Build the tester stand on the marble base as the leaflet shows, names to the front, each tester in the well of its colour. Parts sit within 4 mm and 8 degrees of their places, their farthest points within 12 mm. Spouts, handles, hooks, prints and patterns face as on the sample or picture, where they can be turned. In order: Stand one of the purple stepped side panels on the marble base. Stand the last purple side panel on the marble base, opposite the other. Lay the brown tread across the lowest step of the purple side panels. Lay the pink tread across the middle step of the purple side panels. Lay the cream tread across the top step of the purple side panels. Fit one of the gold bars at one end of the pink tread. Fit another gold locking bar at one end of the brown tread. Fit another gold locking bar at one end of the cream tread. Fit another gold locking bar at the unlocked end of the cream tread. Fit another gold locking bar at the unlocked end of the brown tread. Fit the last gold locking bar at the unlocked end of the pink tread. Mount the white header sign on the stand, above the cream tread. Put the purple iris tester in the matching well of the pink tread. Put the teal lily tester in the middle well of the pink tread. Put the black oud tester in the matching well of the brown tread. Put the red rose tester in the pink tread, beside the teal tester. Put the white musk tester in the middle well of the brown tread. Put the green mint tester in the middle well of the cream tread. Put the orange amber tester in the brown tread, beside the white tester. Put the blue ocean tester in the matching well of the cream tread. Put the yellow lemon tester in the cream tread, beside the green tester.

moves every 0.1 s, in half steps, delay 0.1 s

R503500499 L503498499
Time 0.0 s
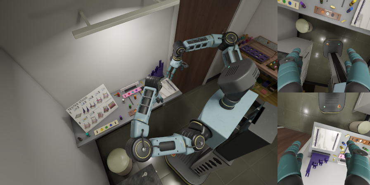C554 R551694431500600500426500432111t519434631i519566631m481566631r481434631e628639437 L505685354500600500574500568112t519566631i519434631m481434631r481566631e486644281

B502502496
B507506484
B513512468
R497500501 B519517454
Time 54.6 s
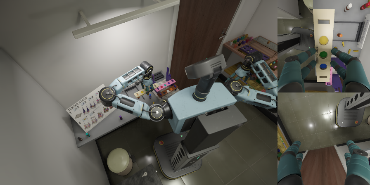C554 R663708412500600500404500474111t519434631i519566631m481566631r481434631e683683345 L500709408499600499452500588037t519526631i519473631m481473631r481526631e444653357

L607512597502498496500
L597528605
L579542609
L562550607e585518578
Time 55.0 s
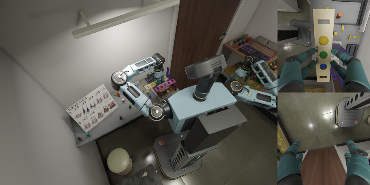C554 R663708412500600500404500473111t519434631i519566631m481566631r481434631e683683345 L520710425500600499451501587037t519526631i519473631m481473631r481526631e459650380

L541546589e569522558
L527536566
L513520536
L503510515
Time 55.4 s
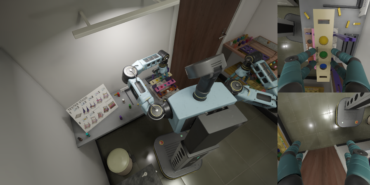C554 R663709413500600500404500473111t519434631i519566631m481566631r481434631e683682344 L530719443500600499451501587037t519526631i519473631m481473631r481526631e473654393

hold
hold
L499498497
hold
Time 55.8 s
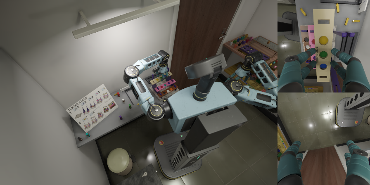C554 R663709412500600500404500474111t519434631i519566631m481566631r481434631e683682344 L530719444500600500451500587037t519526631i519473631m481473631r481526631e474654393

hold
hold
L498496495
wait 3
L511508513
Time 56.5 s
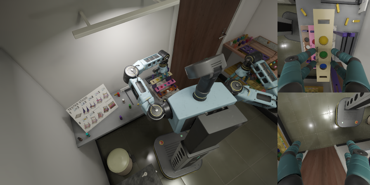C554 R663708412500600500404500473111t519434631i519566631m481566631r481434631e683682344 L530719444500600500451500587037t519526631i519473631m481473631r481526631e473654393

L521518525
L523522525499500502500
L514520516
L504518505
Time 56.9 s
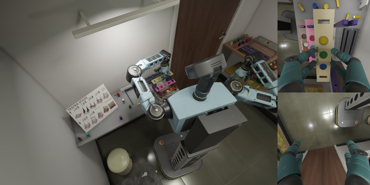C554 R663709413500600500404500473111t519434631i519566631m481566631r481434631e683682344 L534723448500600499451501587037t519526631i519473631m481473631r481526631e479657396

L498518499
L497522496
L498526499
L499528497
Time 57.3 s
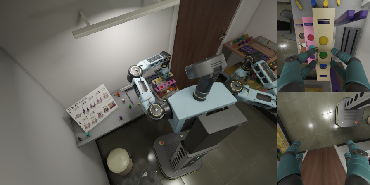C554 R663708412500600500404500474111t519434631i519566631m481566631r481434631e683682344 L533727448499600499451500587037t519526631i519473631m481473631r481526631e479659396

L499526497
hold
L499506497
hold
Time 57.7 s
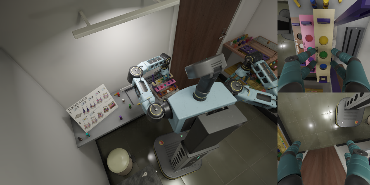C554 R663708412500600500404500473111t519434631i519566631m481566631r481434631e683682344 L534730448500600500451500587037t519526631i519473631m481473631r481526631e479660397

hold
L496498498
Lt500496499i500507499m500507499r500493499
L498496499t500499500i500502500m500502500r500498500
L499498497t500501500i500499500m500499500r500501500
L499498497t500503500i500497500m500497500r500503500
Lt500505500i500495500m500495500r500505500
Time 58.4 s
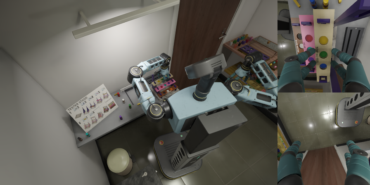C554 R663709412500600500404500473111t519434631i519566631m481566631r481434631e683682344 L533730448500600500451500587041t519528631i519471631m481471631r481528631e479660397

hold
Lt500503500i500498500m500498500
Lr500502500
L499496497t500501500
L499480497
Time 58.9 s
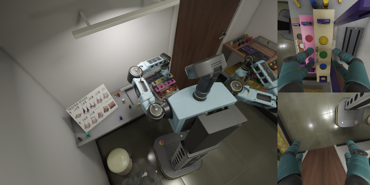C554 R663708412500600500404500473111t519434631i519566631m481566631r481434631e683682344 L533730448500600500451500587048t519532631i519468631m481468631r481531631e479660397

L497462492500506500500t500494500i500506500m500506500r500494500
L494458477500526500500t500488500i500512500m500512500r500488500
L488464458500548500500t500488500i500512500m500512500r500488500
L483478442500572500500i500509500m500509500
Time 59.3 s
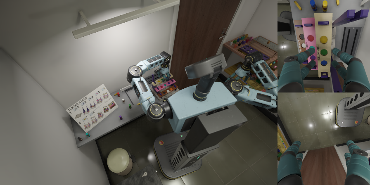C554 R663709412499600500404499473111t519434631i519566631m481566631r481434631e683682344 L533724446499600500459500591033t519524631i519475631m481475631r481525631e476657395

L479488428500586500500t500496499i500506498m500506498r500494498
L475500422500594500500t500497500i500505500m500504500r500496500
L473510418498598499500t500497499i500504499m500504499r500496499
L471518417498600499500t500498501i500502501m500502501r500499501e450506462
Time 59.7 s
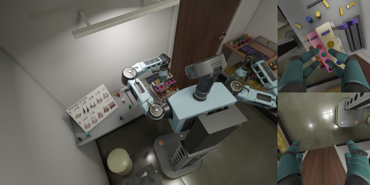C554 R663708412499600500404499473111t519434631i519566631m481566631r481434631e683682344 L529722434500600501511499599019t519518631i519483631m481482631r481517630e466657389

L469524416497600501500t500498499i500503499m500503499r500497499
L466534414499598502500t500501500i500499500m500499500r500501500
L459542413499598502500t500501500i500499500m500500501r500500501
L452556414498598499500t500500501i500499501m500499501r500501501
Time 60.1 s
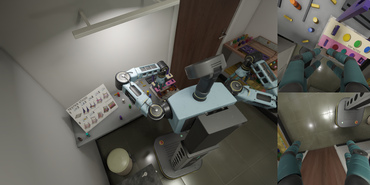C554 R663709412499600500404499474111t519434631i519566631m481566631r481434631e683683345 L524727419500600501567500574016t519516630i519484630m481484630r481516630e457659381

L445568415498598499500
L442572425498596499500e453530439
L444570435499596502500e460524443
L452560450499596502500e470518453
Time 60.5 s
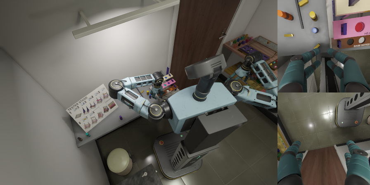C554 R663708412499600500404499473111t519434631i519566631m481566631r481434631e683683345 L515738406500600501596499529017t519516631i519483631m481483631r481517631e449664372

L460550459499592502500
L472534472500578500500
L481522481500560500500
L489510490500534500500
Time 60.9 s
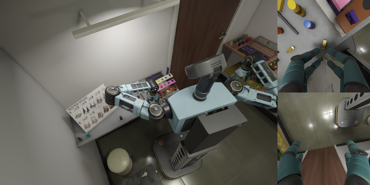C554 R663708412499600500404500473111t519434631i519566631m481566631r481434631e683682344 L507748398500600500595500469016t519516631i519484631m481483631r481517631e444667363

hold
L499500497500504500500
hold
hold
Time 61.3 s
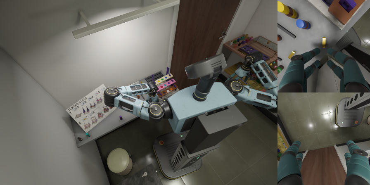C554 R663708412500600500404500473111t519434631i519566631m481566631r481434631e683682344 L507749398500600500591500459016t519516631i519484631m481483631r481517631e444667363

L499518497
L498538499499500502500
L498550499
L500548500
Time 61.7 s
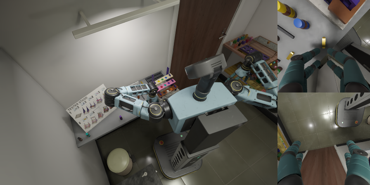C554 R663708412500600500404500473111t519434631i519566631m481566631r481434631e683682344 L507753398500600500591500459016t519516631i519484631m481483631r481517631e445670365

L501532498
hold
L499502497
Lt500495500i500506500m500505500r500495500
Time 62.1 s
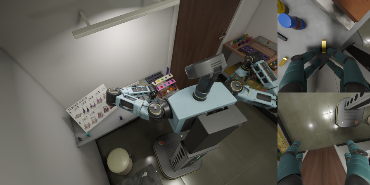C554 R663708412500600500404500473111t519434631i519566631m481566631r481434631e683682344 L507758398499600500591500459016t519516631i519484631m481483631r481517631e445672366

hold
Lt500495500m500505500r500495500
Lt500492497i500511496m500511496r500489496
Lt500486493i500521489m500520490r500480490
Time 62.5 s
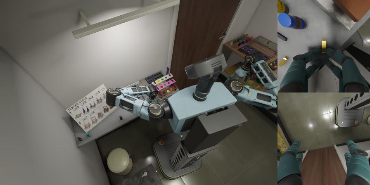C554 R663708412500600500404500473111t519434631i519566631m481566631r481434631e683682344 L507758398500600500591500459007t519511631i519488632m481488631r481511631e445672366

Lt500486493i500522488m500519490r500481490
Lt500490495i500517491m500511494r500489494
Lt500491496i500516492m500510495r500490495
Lm500509495r500491495
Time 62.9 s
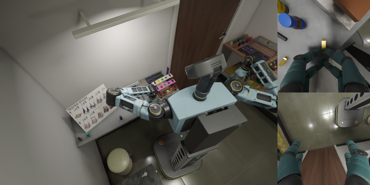C554 R663708412500600500404500473111t519434631i519566631m481566631r481434631e683682344 L507758398499600500591500459004t519510630i519490631m481494629r481506629e445672366

Lm500510495r500490495
Li500517492m500511495
Lt500490495m500511494r500489494
L499496497
L499476497
L503454499500496500500t500488495i500519490m500513493r500487493
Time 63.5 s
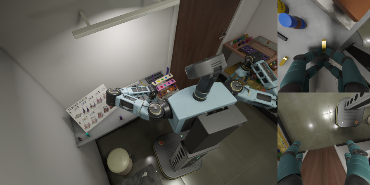C554 R663708412500600500404500473111t519434631i519566631m481566631r481434631e683682344 L507757398500600500591500459004t519510630i519490631m481494628r481506628e445671365

L513432505500480500500t500487494i500521488m500515491r500485491e502470501
L528422512500460500500i500522488m500516491r500484491e510462516
L547418522500434500500
L563424531500416500500t500486494i500522488m500516491r500484491
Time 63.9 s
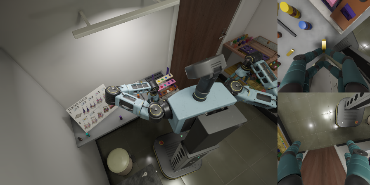C554 R663708412500600500404500474111t519434631i519566631m481566631r481434631e683682345 L511744400499600500598501479004t519510630i519490630m481495628r481505628e446665367

L574432541502404501500i500523488
L578438545503398499500
L581440556503398499500i500522488e566470573
L583442566501398498500e576468571
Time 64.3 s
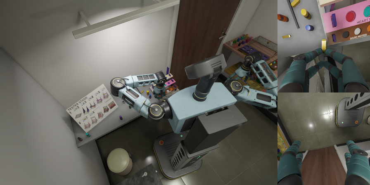C554 R663708412500600500404500473111t519434631i519566631m481566631r481434631e683682345 L525732408499600501592501540004t519510630i519490630m481495628r481505628e456661380

L584448580501398498500
L586456590503398499500t500487494i500521489m500515492r500485492
L582468593503398499500
L579478591503398499500
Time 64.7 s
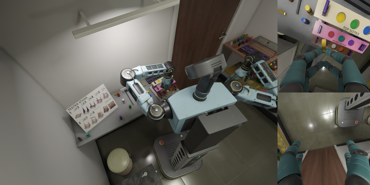C554 R663709412500600500404500473111t519434631i519566631m481566631r481434631e683682345 L540724424498600500550501587004t519510630i519490630m481495628r481505628e472656393

L575486586502398501500
L570492582502398501500
L566496577504400502500
L560498572504408500500
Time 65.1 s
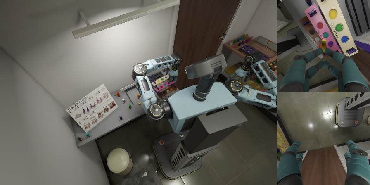C554 R663709412500600500404500473111t519434631i519566631m481566631r481434631e683682344 L554722440498600498489502599004t519510630i519490630m481495628r481505628e491657400

L547500556504424500500
L533500540503444499500
L516500522503468499500
L504500509
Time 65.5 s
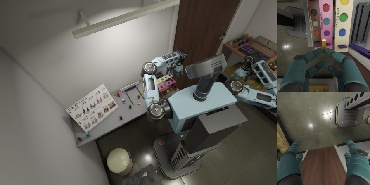C554 R663709412500600500404500474111t519434631i519566631m481566631r481434631e683682344 L561722448498600498452501588004t519510630i519490630m481495628r481505628e502658402

hold
hold
hold
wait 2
B498496500
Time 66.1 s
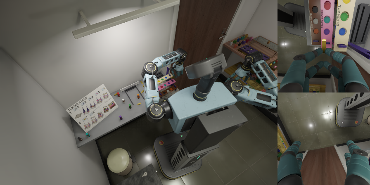C554 R663709412500600500404500474111t519434631i519566631m481566631r481434631e683682344 L561722448498600499451500587004t519510630i519490630m481495628r481505628e502658402

B493486500
B488475500
B487470500
B489476500
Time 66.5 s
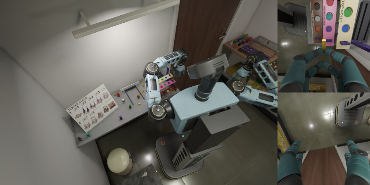C554 R668708411500600500404500473111t519434631i519566631m481566631r481434631e689682343 L566722448499600499451501587004t519510630i519490630m481495628r481505628e508658401

B495488500
hold
hold
hold
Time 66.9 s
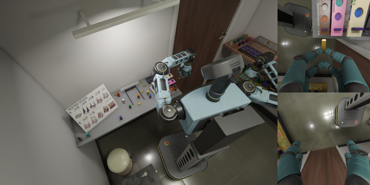C554 R676708410500600500404500473111t519434631i519566631m481566631r481434631e696682343 L574722447498600499451500587004t519510630i519490630m481495628r481505628e514658400

hold
hold
hold
hold
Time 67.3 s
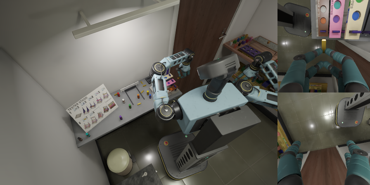C554 R676709411499600500404499474111t519434631i519566631m481566631r481434631e696682343 L575722447498600499451500587004t519510630i519490630m481495628r481505628e515658400

hold
hold
hold
L499500497
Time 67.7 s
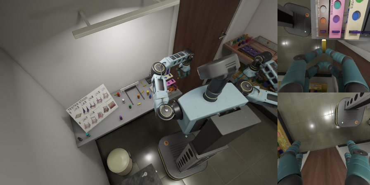C554 R676708411500600500404500473111t519434631i519566631m481566631r481434631e696682343 L574722447499600499451500587004t519510630i519490630m481495628r481505628e515658400

L495512506
L486526518
L482542531
L479550536
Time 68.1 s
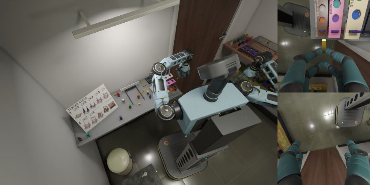C554 R676708411500600500404500473111t519434631i519566631m481566631r481434631e696682343 L573725449498600499451500587004t519510630i519490630m481495628r481505628e516661401

L481546533
L484532526
L491518513
L494506503
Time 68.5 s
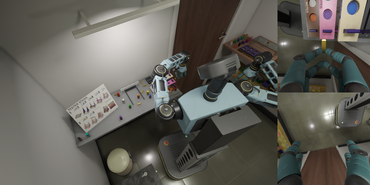C554 R676709411500600500404500473111t519434631i519566631m481566631r481434631e696682343 L570733455499600498451501587004t519510630i519490630m481495628r481505628e518666401

hold
hold
hold
L495508493500506500500
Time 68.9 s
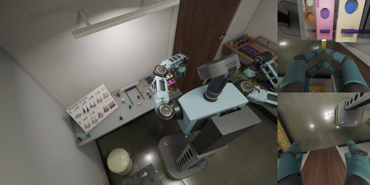C554 R676708411500600500404500473111t519434631i519566631m481566631r481434631e696682343 L570733455498600499451500587004t519510630i519490630m481495628r481505628e518666401

L488516489500512500500
L484516487500514500500
L484510487500510500500
L485504490
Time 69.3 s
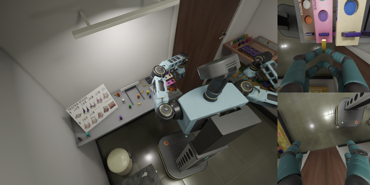C554 R676708411500600500404500473111t519434631i519566631m481566631r481434631e696682343 L567736454498600499457500590004t519510630i519490630m481495628r481505628e515666401

L487500491
L490498493
hold
hold
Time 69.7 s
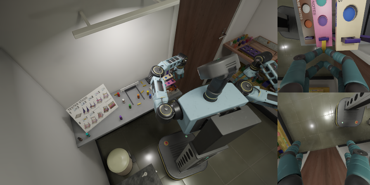C554 R676709411500600500404500473111t519434631i519566631m481566631r481434631e696682343 L566736453498600499458500591004t518510630i519490630m481495628r481505628e513666401

hold
Lt500491496i500516492m500511494r500489494
Lt500497499i500506498m500504498r500496498
Lt500501500i500499500m500499500r500501500
Lt500503500i500497500m500497500r500503500
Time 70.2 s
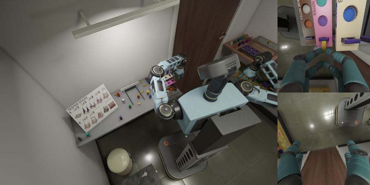C554 R676709411500600500404500473111t519434631i519566631m481566631r481434631e696682343 L566736453498600499458500591005t518511630i519489631m481494629r481506628e513666401

Lt500503500i500496500m500497500r500503500
hold
Lt500502500m500496501r500504501
Lt500502500m500495501r500505501
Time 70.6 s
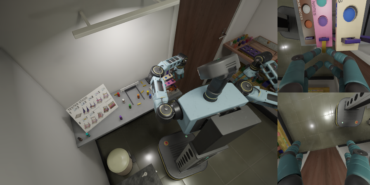C554 R676709411500600500404500473111t519434631i519566631m481566631r481434631e696682343 L566736453498600499458500591012t518514631i519485631m481491629r481509629e513666401

L501500498i500499500m500495502r500506502
L510500503i500499500m500496502
L519500507m500497501
L524498510t500501501r500502501
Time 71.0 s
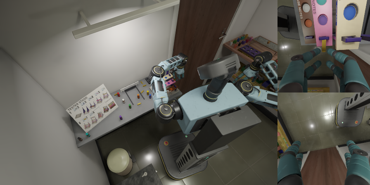C554 R676708411500600500404500473111t519434631i519566631m481566631r481434631e696682343 L567736453498600499458500591015t518516631i519484631m481485631r481515631e515667401

L523498508503500499500m500498500
L519500499512496504500
L514502487520490506500
L511502479523488508500
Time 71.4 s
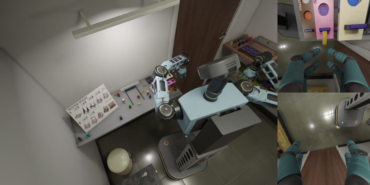C554 R676709411500600500404500473111t519434631i519566631m481566631r481434631e696682343 L571736454496600504455495589016t518517631i519484631m481484631r481516631e518666401

L507502479521490507500
L499502481513494505500
L487502486
L480500487
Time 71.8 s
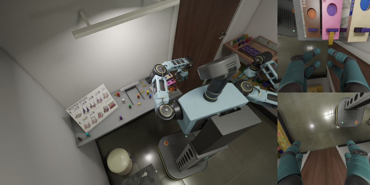C554 R676709411499600500404500473111t519434631i519566631m481566631r481434631e696682343 L572737451492599513452485586016t518517631i519484631m481484631r481516631e516663401

L477498488
L477498488
L479498489
hold
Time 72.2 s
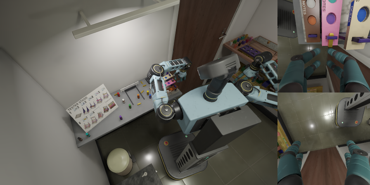C554 R676708411500600500404500473111t519434631i519566631m481566631r481434631e696682343 L568737450492599513452485586016t518517631i519484631m481484631r481516631e511662400

hold
hold
hold
L509494505
L517486511501498498500m500501500
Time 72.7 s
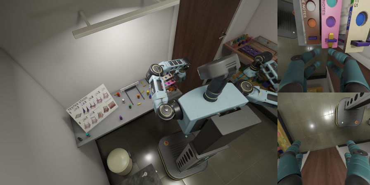C554 R676709411500600500404500473111t519434631i519566631m481566631r481434631e696682343 L567737449492599513452485586016t518517631i519484631m481484631r481516631e511662400

L510458516501494498500
L489428517501488498500
L461398518502482496500
L437384517500476496500
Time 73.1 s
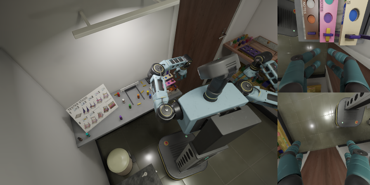C554 R676709411499600500404500473111t519434631i519566631m481566631r481434631e696682343 L568731452493599513449485584016t518517631i519484631m481484631r481516631e512660400

L414388514501468494500
L395402511501462494500
L375434509502454492500
L363466507502450492500
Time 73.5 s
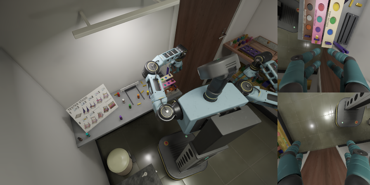C554 R676709411499600500404499473111t519434631i519566631m481566631r481434631e696682343 L555711455494599513434486573016t518517631i519484631m481484631r481516631e502651396

L357502506503446490500
L357530506505444491500
L363554507505440491500
L372568512506438492500e441526467
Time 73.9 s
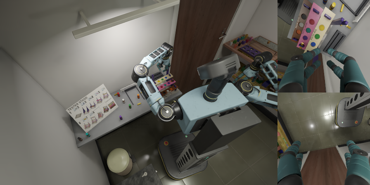C554 R676708411499600500404499473111t519434631i519566631m481566631r481434631e696682343 L530709457496599513413490548016t518517631i519484631m481484631r481516631e485651389

L379580516509434491500
L384588519511432492500
L390596521513430493500
L397600525512428495500
